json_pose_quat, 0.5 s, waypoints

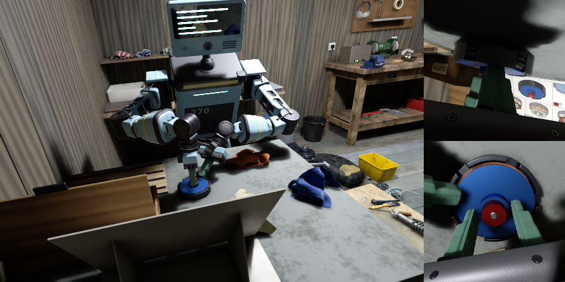R 578 -163 55, 1 1 -100, 99 -14 1, 42. L 536 -123 40, 59 -59 -55, 70 71 -1, 0. Base. Camera 1360 -221 558, -90 16 -42, 20 98 -7
{"right": {"position": [0.578, -0.163, 0.055], "rotation": [0.000, -0.755, -0.656, -0.004], "gripper": 0.042}, "left": {"position": [0.536, -0.123, 0.040], "rotation": [0.437, 0.333, 0.815, -0.185], "gripper": 0.000}, "base": [0.000, 0.000, 0.000]}

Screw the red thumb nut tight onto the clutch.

{"right": {"position": [0.578, -0.163, 0.054], "rotation": [0.001, -0.756, -0.655, -0.003], "gripper": 0.034}, "left": {"position": [0.536, -0.122, 0.026], "rotation": [0.424, 0.333, 0.823, -0.180]}}
